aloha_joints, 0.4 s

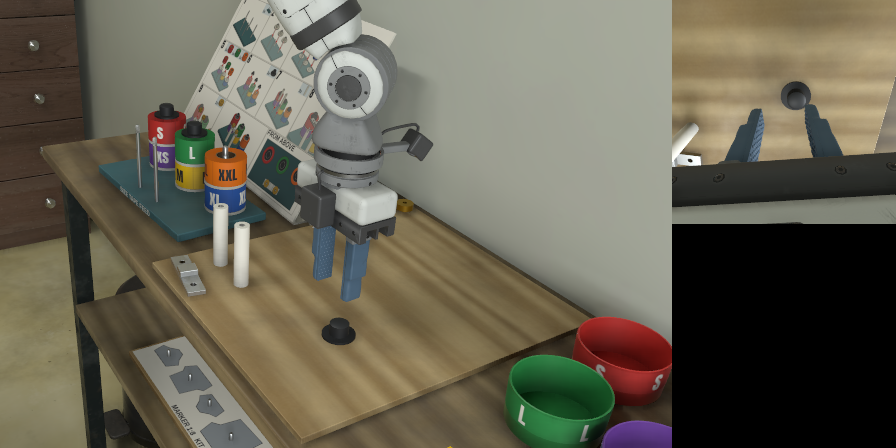R joints 46 46 97 0 37 -50, 455 -403 894, -1 1 -100, 8 -100 -1, 39. Torso joints 571. Camera 41 -984 1319, 51 73 -45, 84 -54 7
[0.795, 0.805, 1.694, 0.001, 0.654, -0.876, 0.36, 0.571]

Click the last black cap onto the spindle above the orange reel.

[0.812, 0.841, 1.659, -0.003, 0.648, -0.890, 0.36, 0.571]
